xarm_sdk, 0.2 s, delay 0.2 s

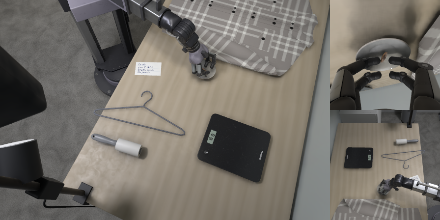R 683 373 808, 39 37 -84, -50 85 14, 16, tips 18 -16 130, 18 15 130, -18 16 131, -18 -16 131. Camera 1160 -16 1725, -37 13 -92, 38 92 -3
arm.set_servo_cartesian([682.8, 372.7, 807.9, 170.3, 31.1, -154.4])
arm.set_gripper_position(105)
arm.move_thumb(18.4, -16.3, 130.3)
arm.move_index(18.4, 15.3, 130.1)
arm.move_middle(-18.4, 16.1, 130.6)
arm.move_ring(-18.4, -15.8, 130.7)

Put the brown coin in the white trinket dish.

arm.set_servo_cartesian([682.8, 372.7, 831.7, 170.3, 31.1, -154.4])
arm.set_gripper_position(110)
arm.move_thumb(18.4, -16.9, 130.1)
arm.move_index(18.4, 15.4, 130.0)
arm.move_middle(-18.4, 15.9, 130.6)
arm.move_ring(-18.4, -16.0, 130.7)
